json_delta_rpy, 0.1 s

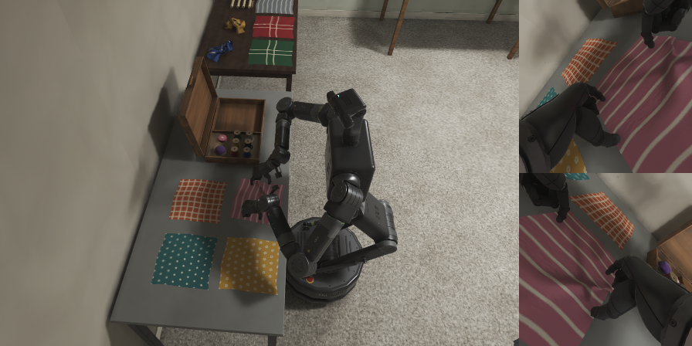R 386 -82 824, -1 0 -100, 99 12 -1, 51, tips 15 1 124, 15 91 126, 6 44 74, -10 41 66, -21 39 60. L 415 111 823, -1 1 -100, -92 40 1, 51, tips 15 -2 124, 15 -92 125, 6 -43 74, -10 -40 66, -22 -39 59. Base. Camera 285 1045 2336, 6 -62 -78, -100 -7 -2

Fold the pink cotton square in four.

{"right": {"position": {"x": -0.6, "y": 1.2, "z": 0.9}, "grip": 0.54}, "left": {"position": {"x": -1.0, "y": -0.4, "z": 1.0}, "rotation": {"roll": -0.5, "pitch": 0.3, "yaw": 0.3}}}
